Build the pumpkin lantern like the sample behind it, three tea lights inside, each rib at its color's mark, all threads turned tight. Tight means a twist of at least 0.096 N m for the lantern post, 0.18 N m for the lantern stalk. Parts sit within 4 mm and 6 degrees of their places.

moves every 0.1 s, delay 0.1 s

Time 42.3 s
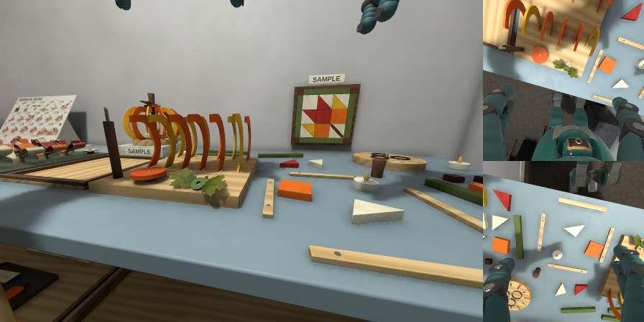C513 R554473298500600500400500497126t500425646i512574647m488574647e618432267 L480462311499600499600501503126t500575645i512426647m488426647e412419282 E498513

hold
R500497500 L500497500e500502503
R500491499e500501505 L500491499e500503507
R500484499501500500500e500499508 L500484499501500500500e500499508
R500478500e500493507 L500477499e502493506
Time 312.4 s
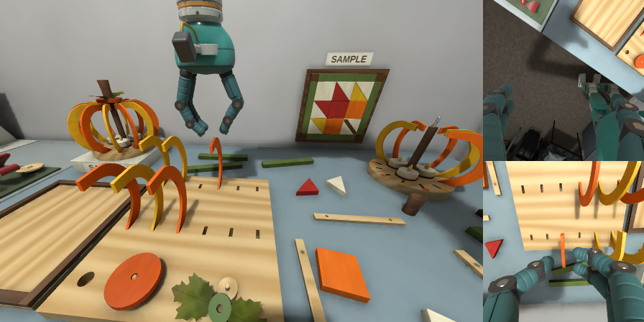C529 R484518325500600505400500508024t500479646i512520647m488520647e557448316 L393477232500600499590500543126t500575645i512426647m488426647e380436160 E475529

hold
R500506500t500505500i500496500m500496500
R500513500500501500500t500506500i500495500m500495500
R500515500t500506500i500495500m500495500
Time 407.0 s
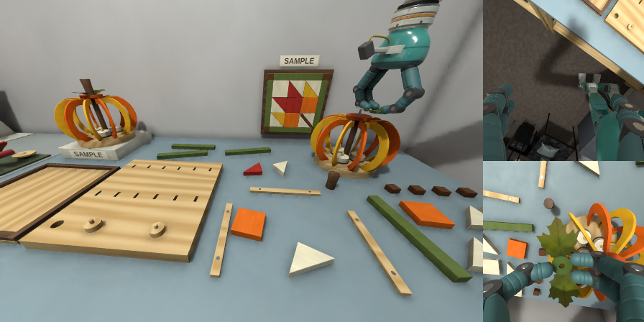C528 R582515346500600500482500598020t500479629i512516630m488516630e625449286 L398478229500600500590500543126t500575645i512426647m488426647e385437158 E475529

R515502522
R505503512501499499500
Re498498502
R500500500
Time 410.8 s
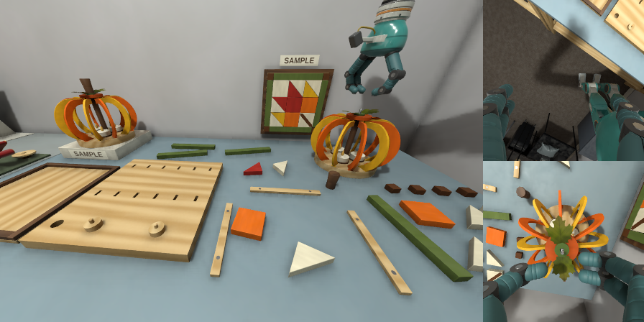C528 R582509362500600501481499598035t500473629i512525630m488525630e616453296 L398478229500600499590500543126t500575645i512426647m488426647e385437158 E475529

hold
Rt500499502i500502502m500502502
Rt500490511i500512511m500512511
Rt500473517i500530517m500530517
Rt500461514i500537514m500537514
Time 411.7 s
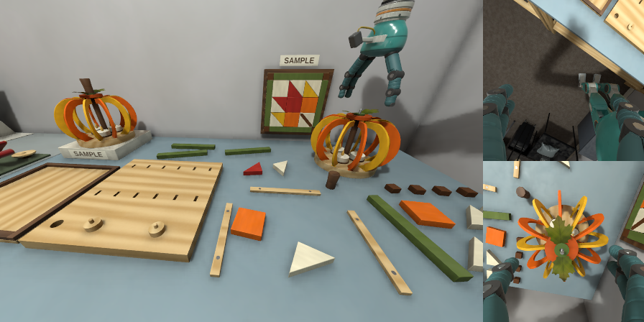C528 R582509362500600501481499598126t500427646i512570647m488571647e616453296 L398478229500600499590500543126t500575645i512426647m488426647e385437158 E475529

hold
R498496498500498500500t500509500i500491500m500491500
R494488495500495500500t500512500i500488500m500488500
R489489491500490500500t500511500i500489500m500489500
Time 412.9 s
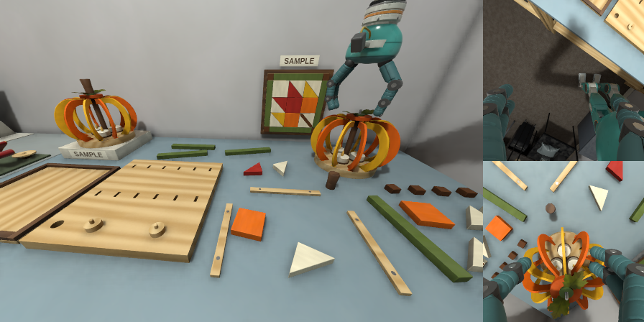C528 R567515347500600501430499572072t500451645i512540647m488539647e618453293 L398478229500600499590500543126t500575645i512426647m488426647e385437158 E475529

R491521483500484500500t500509500i500490500m500495500
R493522483500485500500t500509500i500495500m500495500
R493522484500484500500t500511500i500496500m500496500
R492522484499484500500t500504500i500499500m500499500
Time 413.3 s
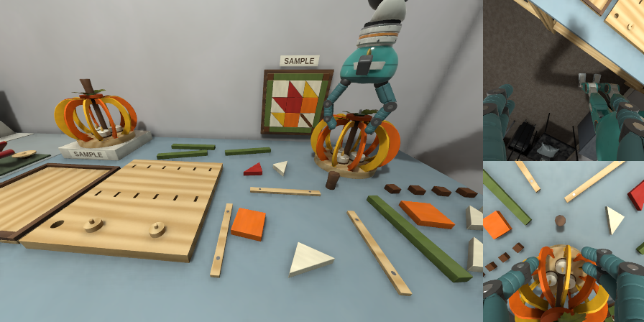C528 R563525339500600501415499553053t500461646i512531647m488532647e620455293 L398478229500600499590500543126t500575645i512426647m488426647e385437158 E475529

R492522483499484500500t500505499i500494499m500494499
R493522484500485500500t500503500i500499500m500499500
R493523485500486500500t500505500
R494524488500488501500t500503500i500499500m500499500
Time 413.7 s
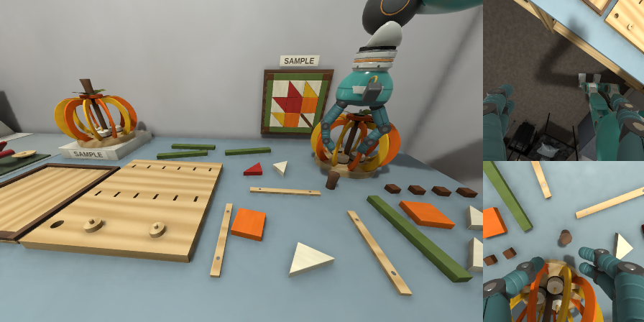C528 R560535333500600500405500532045t500467645i512528647m488529647e620458293 L398478229500600499590500543126t500575645i512426647m488426647e385437158 E475529

R497525493500492500500t500510498i500493498m500493498
R499519497500497500500t500502500i500501500m500501500
R499509499m500502500
Rt500497501m500504501
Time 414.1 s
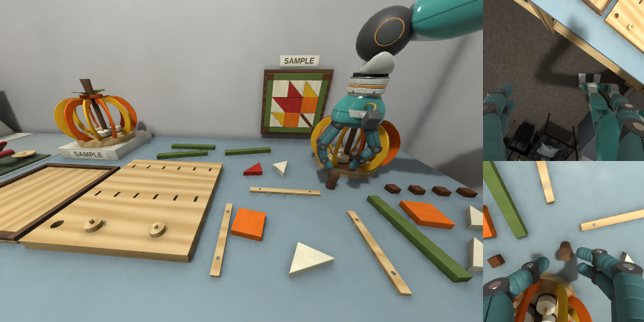C528 R559542331500600500403500526039t500471645i512527646m488528646e619461294 L398478229500600499590500543126t500575645i512426647m488426647e385437158 E475529

hold
hold
R500510501t500505500i500495500m500495500
R500519502500499500500
R500520501i500495500m500495500
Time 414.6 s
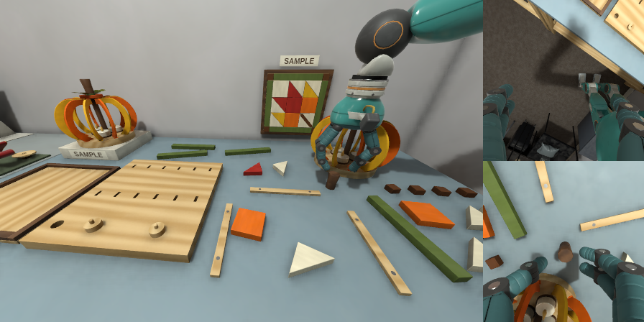C528 R559545331500600500403500526038t500472645i512527647m488527647e619463295 L398478229500600500590500543126t500575645i512426647m488426647e385437158 E475529

R499515501500500500500t500505500i500495500m500495500
R500509500t500504500i500495500m500495500
Rt500505500i500495500m500495500
R500500500t500505500i500495500m500495500
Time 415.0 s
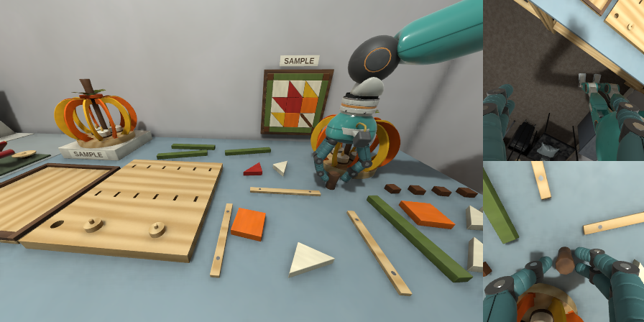C528 R559551331500600500403500525026t500478645i512521647m488521646e618466295 L398478229500600499590500543126t500575645i512426647m488426647e385437158 E475529

Rt500504500i500495500m500495500
Rt500504500i500495500m500495500
R500499500t500504500i500495500m500495500
R500496500t500499500i500495500m500501500
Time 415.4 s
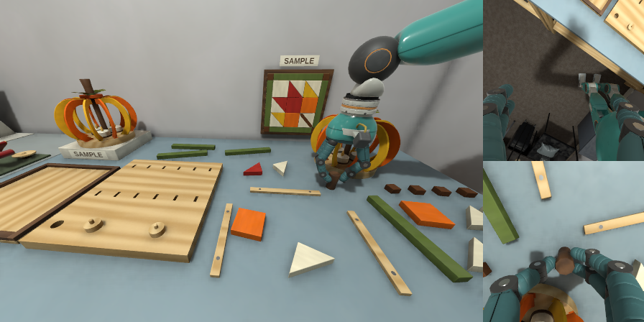C528 R559551331500600500403500525018t500482646i512516647m488517647e618466295 L398478229500600499590500543126t500575645i512426647m488426647e385437158 E475529

R500492500t500505498i500496498m500496498
R500486500t500515493i500490495m500488495
R500483500t500520491i500487494m500485494e502489498
R500489500e501491499
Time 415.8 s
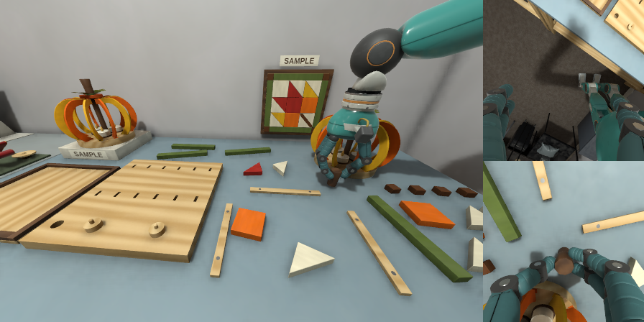C528 R559546331500600500403500525014t500483645i512514646m488516646e619462295 L398478229500600499590500543126t500575645i512426647m488426647e385437158 E475529

Rt500517493
hold
hold
R501486502500495500500
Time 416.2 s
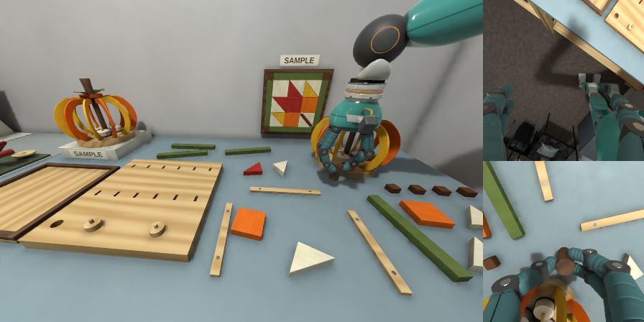C528 R559544331500600500403500525014t500484644i512514646m488516646e619461295 L398478229500600499590500543126t500575645i512426647m488426647e385437158 E475529

R503471504500488500500
R505464507500477500500
R507464510499466500500
R508465512499462500500t500518492i500487495m500484494
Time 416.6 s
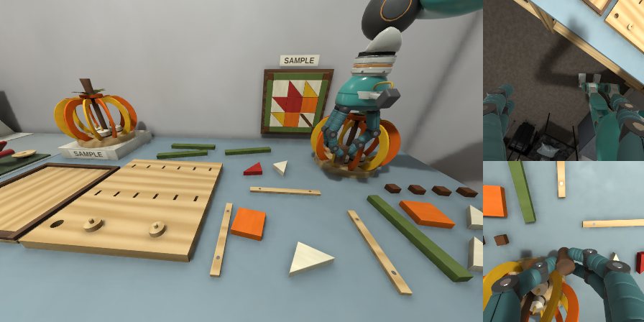C528 R561530334500600500400500492014t500484644i512514646m488516646e620456292 L398478229500600500590500543126t500575645i512426647m488426647e385437158 E475529

R509466513500462500500t500520491i500485494m500482493
R509467514500461500500t500523489i500483493m500480492
R509467516499461500500t500524488i500482492
R509470518499461500500
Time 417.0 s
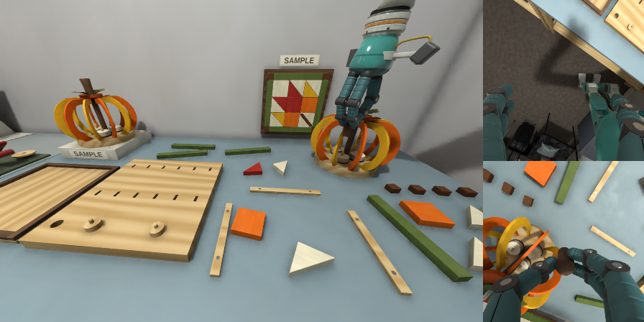C528 R565515340500600499421499439013t500485644i512513646m488516646e620452291 L398478229500600499590500543126t500575645i512426647m488426647e385437158 E475529

R509473520500460500500m500479491
R511478522500461500500
R513482525500461500500e491498508
R514487528499461500500
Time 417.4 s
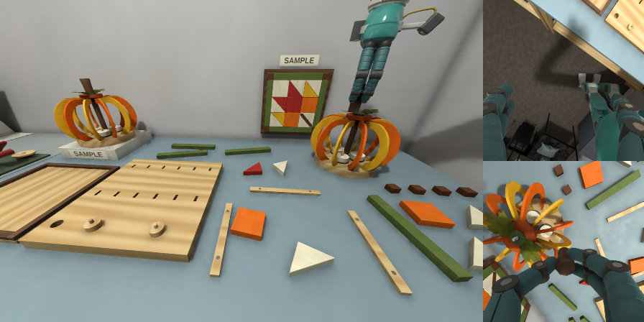C528 R569505350500600498468498405013t500485644i512513646m488516646e617452294 L398478229500600499590500543126t500575645i512426647m488426647e385437158 E475529

R516492529500462500500
R517503525500469500500
R516508519500478499500
R510507510501488499500t500521490i500484493m500481492
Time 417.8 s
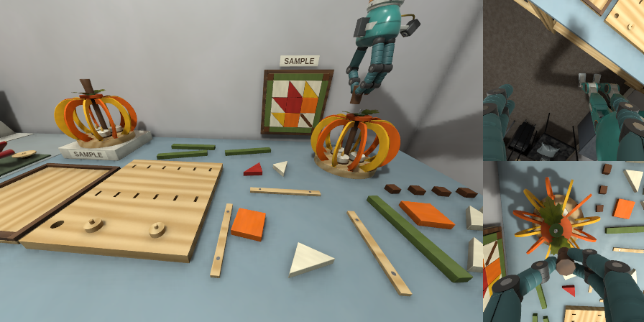C528 R576505360500600498513497401013t500485644i512513646m488516646e613454298 L398478229500600499590500543126t500575645i512426647m488426647e385437158 E475529

Rt500516493i500488495m500485494
hold
R500500500
R502501501
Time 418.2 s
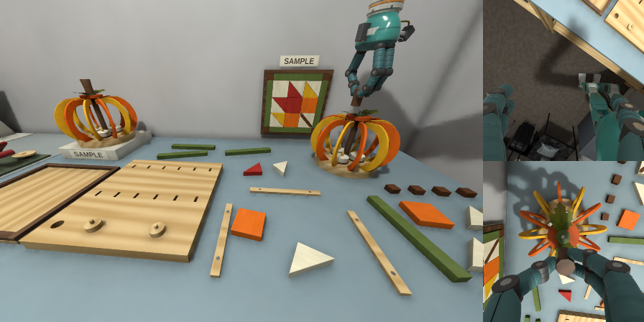C528 R577506361501600499517499401013t500484644i512513646m488516646e613455298 L398478229500600500590500543126t500575645i512426647m488426647e385437158 E475529

R510502502
R518503503
R514504502
R505505501
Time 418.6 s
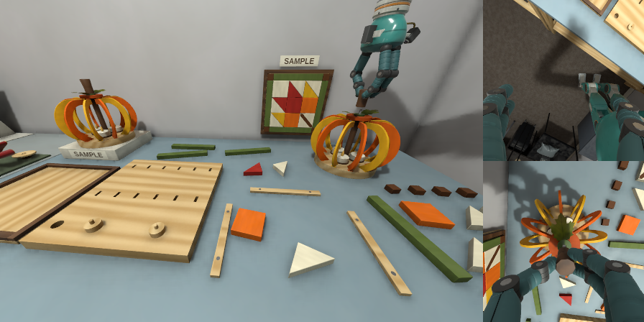C528 R583507362501600499517499401013t500484644i512513646m488516646e615455297 L398478229500600500590500543126t500575645i512426647m488426647e385437158 E475529

R500506500
R499507500
R500505500
hold
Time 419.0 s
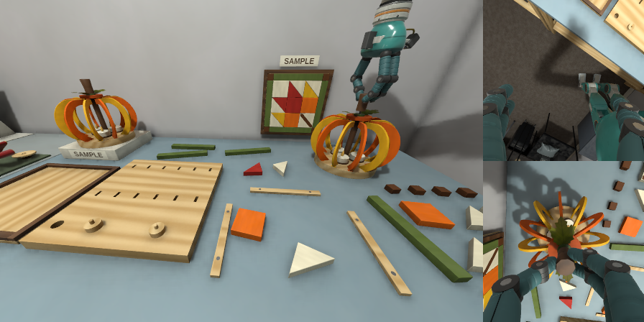C528 R583510362501600499516499401013t500484644i512513646m488516646e615455297 L398478229500600499590500543126t500575645i512426647m488426647e385437158 E475529

hold
hold
R500502500
R500504500
R500504500
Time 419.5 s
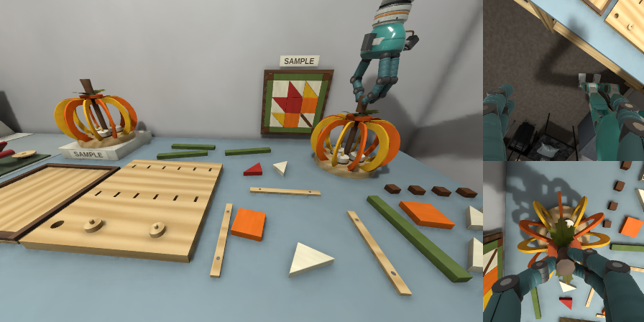C528 R583511362501600499516499401013t500484644i512513646m488516646e615456297 L398478229500600499590500543126t500575645i512426647m488426647e385437158 E475529

hold
Rt500519491i500486494m500483493
Rt500521490i500484493m500481492
Rt500523488i500483492m500479491
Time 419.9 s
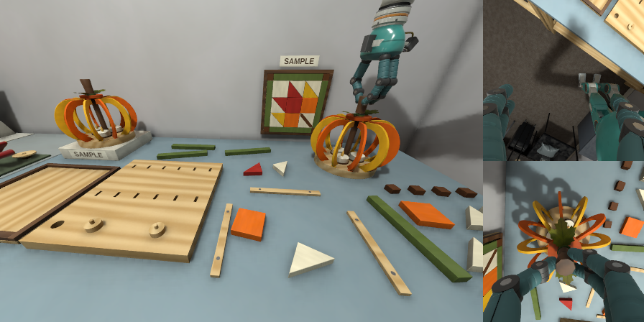C528 R583511362501600499516499401013t500484644i512513646m488516646e615456297 L398478229500600499590500543126t500575645i512426647m488426647e385437158 E475529

R500501500500510500500
R500501499500527500500
R500501499500540500500
R500501499500545500500e500496500
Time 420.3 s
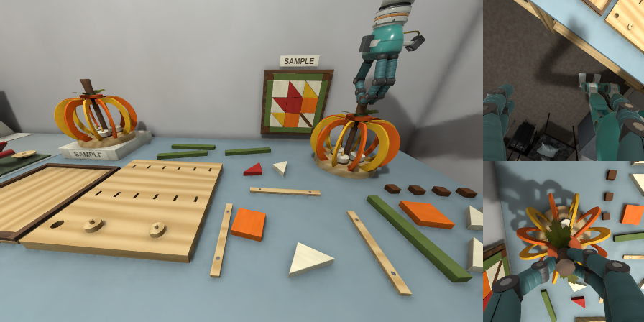C528 R583511362500600499482499402013t500485644i512513646m488516646e615456297 L398478229500600499590500543126t500575645i512426647m488426647e385437158 E475529

R500501499500545500500
R500501499500545500500
R500501499500545500500
R499501499500545500500
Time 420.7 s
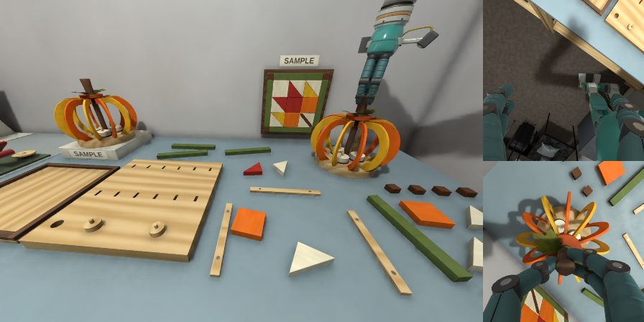C528 R583511362499600498425498434013t500485644i512513645m488516646e616455296 L398478229500600499590500543126t500575645i512426647m488426647e385437158 E475529

R499501499501544500500
R499501499501544500500
R499501499500545500500
R499501500500545500500e500496499
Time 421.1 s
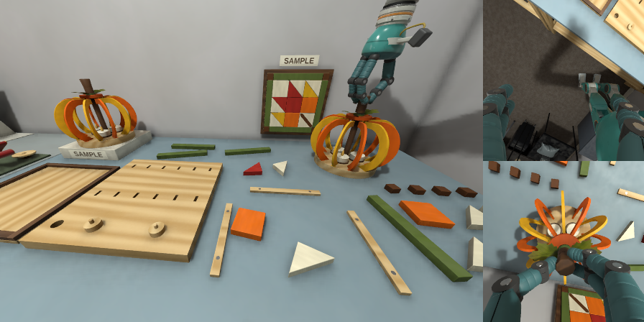C528 R583511361498600500400498495013t500485644i512513645m488516646e617454295 L398478229500600500590500543126t500575645i512426647m488426647e385437158 E475529

R499501500500544500500
R499501500500544500500
R499501500500544500500t500521490i500485494m500481492
R499501500500544500500t500522490i500484494m500480492
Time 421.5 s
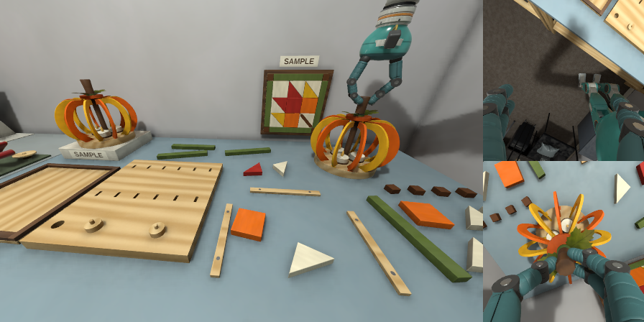C528 R583511361498600501418498558013t500485644i512513645m488516646e617454295 L398478229500600499590500543126t500575645i512426647m488426647e385437158 E475529

R499501500500545500500t500523489i500483493m500479491
R499501501500545500500
R499501501500544500500
R499501501500544499500e498496501
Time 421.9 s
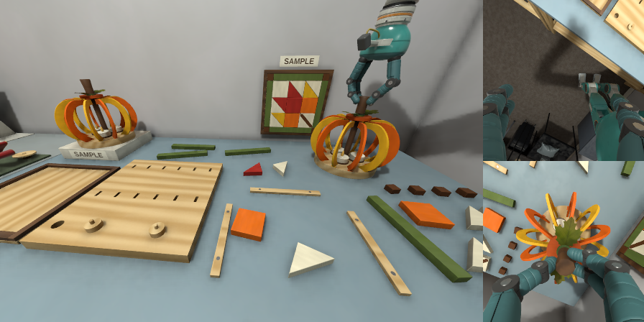C528 R582511361499600501471498596013t500484644i512513646m488516646e617454295 L398478229500600499590500543126t500575645i512426647m488426647e385437158 E475529

R499501501500545499500
R499501501500545500500
R500501501501545500500
R500501501501544500500
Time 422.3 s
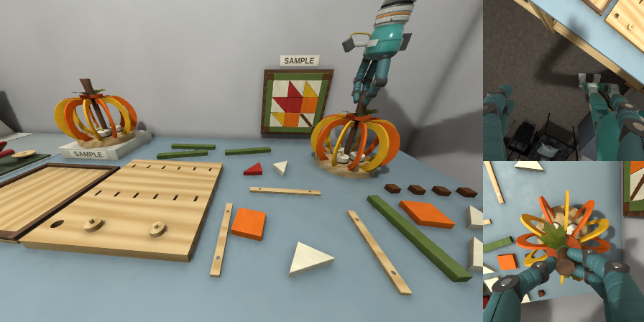C528 R582511362500600502538498593013t500485644i512513646m488516646e616452295 L398478229500600500590500543126t500575645i512426647m488426647e385437158 E475529

R500501501500544500500
R500501501500545500500t500521490i500485494m500481492
R500501501500545500500t500522489i500484493m500480491
R500501501500545500500t500523489i500483493m500479491
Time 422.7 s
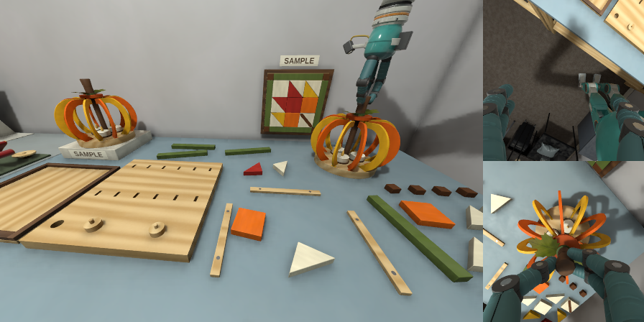C528 R582511362501600501587498550013t500485644i512513646m488516646e616453296 L398478229500600500590500543126t500575645i512426647m488426647e385437158 E475529

R501501501500544500500e498498501
R501501501500544500500
R500501501500545500500
R500501500500545500500t500518492i500487495m500483493
